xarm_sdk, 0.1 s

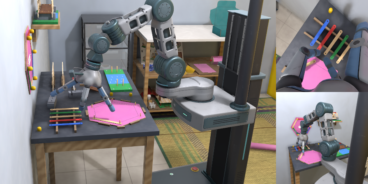R 634 41 850, 27 2 -96, -29 -95 -10, 19, tips 0 -19 157, 124 0 138, 0 19 158, -124 0 138. Camera 903 1321 1442, -34 -86 -38, -93 35 4
arm.set_servo_cartesian([634.4, 41.0, 849.9, -173.9, -14.5, -18.7])
arm.set_gripper_position(101)
arm.move_thumb(0.0, -18.9, 157.4)
arm.move_index(123.9, 0.0, 138.3)
arm.move_middle(0.0, 19.1, 157.5)
arm.move_ring(-123.9, 0.0, 138.3)

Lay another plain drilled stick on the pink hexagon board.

arm.set_servo_cartesian([652.5, 31.5, 847.7, -177.0, -9.0, -14.6])
arm.set_gripper_position(100)
arm.move_thumb(0.0, -19.0, 157.4)
arm.move_index(123.4, 0.0, 138.6)
arm.move_middle(0.0, 19.6, 157.6)
arm.move_ring(-123.4, 0.0, 138.6)
